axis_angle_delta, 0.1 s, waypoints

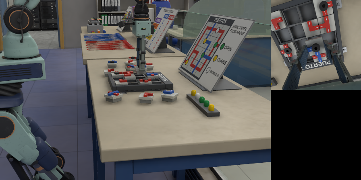R 491 -130 931, -1 1 -100, 26 97 0, 46. Base. Camera -114 -1401 1217, 40 88 -27, 91 -42 0

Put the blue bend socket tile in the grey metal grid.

position: 0.1 -0.1 -1.2; rotation: -0.62 -0.09 -0.78 0.5; gripper: 3.5
base: 0.1 0.0 0.0
